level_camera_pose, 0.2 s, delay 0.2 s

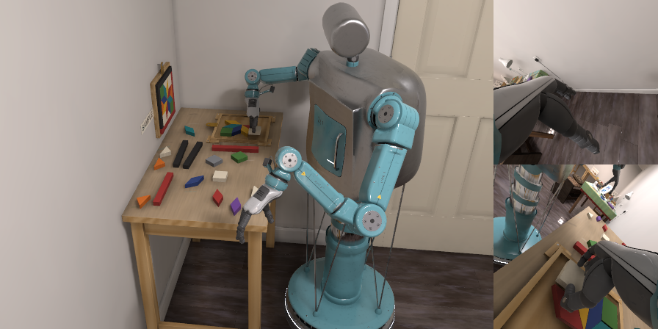R 31 1015 1927, 3 100 1, -11 1 -99, 28, tips 16 18 107, 16 76 108, 6 45 62. L 21 904 1118, 0 100 0, 76 0 65, 96, tips 15 12 123, 21 -106 124, 4 -106 125. Base. Camera 1052, 0 53 85, 100 0 0
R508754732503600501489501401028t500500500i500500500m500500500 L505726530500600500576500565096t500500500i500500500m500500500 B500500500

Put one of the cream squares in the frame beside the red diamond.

R507756732503600500489501401012t500511497i502488496
